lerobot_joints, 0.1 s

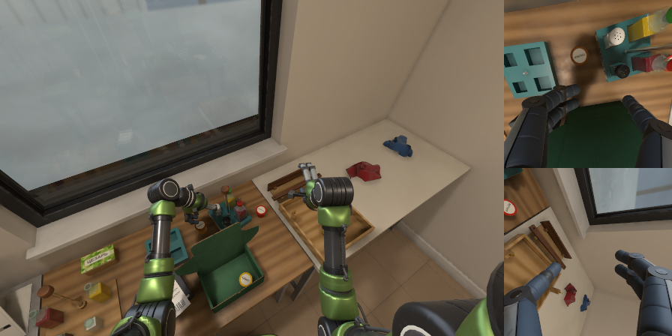R joints 3 2 131 2 -107 -2, 582 -240 379, 91 0 -42, 42 0 91, 79, tips 0 -49 146, 12 47 147, -12 47 147. L joints 1 13 96 41 -95 107, 565 149 204, 7 -3 -100, 18 -98 4, 63, tips 0 60 145, 12 -19 146, -12 -20 146. Torso joints 816. Base. Camera 113 -8 971, 67 -7 -74, -10 -99 0
{"right_j1.pos": 3.3, "right_j2.pos": 1.7, "right_j3.pos": 130.8, "right_j4.pos": 1.6, "right_j5.pos": -107.4, "right_j6.pos": -2.4, "right_grip.pos": 63, "right_thumb_x.pos": 0.0, "right_thumb_y.pos": -48.8, "right_thumb_z.pos": 145.9, "right_index_x.pos": 11.5, "right_index_y.pos": 47.3, "right_index_z.pos": 146.9, "right_middle_x.pos": -11.5, "right_middle_y.pos": 47.3, "right_middle_z.pos": 146.9, "left_j1.pos": 0.5, "left_j2.pos": 12.5, "left_j3.pos": 96.4, "left_j4.pos": 41.1, "left_j5.pos": -94.8, "left_j6.pos": 107.3, "left_grip.pos": 50, "left_thumb_x.pos": 0.0, "left_thumb_y.pos": 60.3, "left_thumb_z.pos": 145.4, "left_index_x.pos": 11.5, "left_index_y.pos": -19.3, "left_index_z.pos": 146.2, "left_middle_x.pos": -11.5, "left_middle_y.pos": -19.8, "left_middle_z.pos": 146.3, "t1.pos": 816.0, "forward.pos": 0.0, "left.pos": 0.0, "turn_left.pos": 0.0}

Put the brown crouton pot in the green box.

{"right_j1.pos": 3.3, "right_j2.pos": 1.7, "right_j3.pos": 130.8, "right_j4.pos": 1.6, "right_j5.pos": -107.4, "right_j6.pos": -2.4, "right_grip.pos": 63, "right_thumb_x.pos": 0.0, "right_thumb_y.pos": -49.1, "right_thumb_z.pos": 145.9, "right_index_x.pos": 11.5, "right_index_y.pos": 47.7, "right_index_z.pos": 146.9, "right_middle_x.pos": -11.5, "right_middle_y.pos": 47.7, "right_middle_z.pos": 146.9, "left_j1.pos": 1.5, "left_j2.pos": 16.9, "left_j3.pos": 79.0, "left_j4.pos": 41.3, "left_j5.pos": -90.5, "left_j6.pos": 87.8, "left_grip.pos": 50, "left_thumb_x.pos": 0.0, "left_thumb_y.pos": 60.4, "left_thumb_z.pos": 145.3, "left_index_x.pos": 11.5, "left_index_y.pos": -18.6, "left_index_z.pos": 145.5, "left_middle_x.pos": -11.5, "left_middle_y.pos": -19.8, "left_middle_z.pos": 146.4, "t1.pos": 816.0, "forward.pos": 0.3, "left.pos": -0.1, "turn_left.pos": 0.0}
